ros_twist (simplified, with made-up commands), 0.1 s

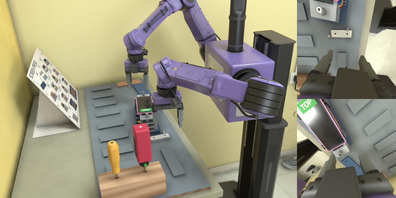R 457 -80 134, 1 0 -100, 94 -35 0, 66. L 375 222 105, 0 0 -100, -100 3 0, 77. Base. Camera 514 1119 662, -7 -89 -45, -99 11 -6

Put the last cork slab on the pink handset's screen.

right_twist: {linear: {x: 0.044, y: -0.265, z: -0.042}, angular: {x: -0.02, y: 0.00, z: -0.87}}
right_gripper: {position: 0.066}
left_twist: {linear: {x: 0.000, y: 0.000, z: 0.000}, angular: {x: 0.00, y: 0.00, z: 0.00}}
left_gripper: {position: 0.077}
cmd_vel: {linear: {x: 0.000, y: 0.000}, angular: {z: 0.00}}
